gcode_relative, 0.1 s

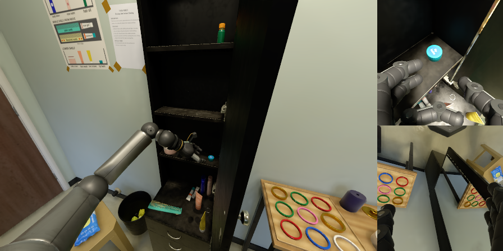R 279 -242 625, 21 31 -93, -44 87 20, 126, tips 0 -75 145, 23 74 147, 0 74 147, -23 74 147. L 690 132 368, 48 -58 -66, -77 -63 0, 50, tips 0 35 145, 23 -33 146, 0 -33 147, -23 21 107. Base. Head 17 25. Camera 142 26 816, 86 27 -43, 30 -95 0

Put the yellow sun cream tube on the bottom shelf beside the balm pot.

T2 G91 G1 X-14.0 Y8.3 Z-3.8 A-0.5 B-0.4 C-2.0 S53.0
T2 M100 (thumb) 0.0 2.1 -0.1
T2 M100 (index) 0.0 -1.6 0.0
T2 M100 (middle) 0.0 -1.5 0.0
T2 M100 (ring) 0.0 -16.0 8.0
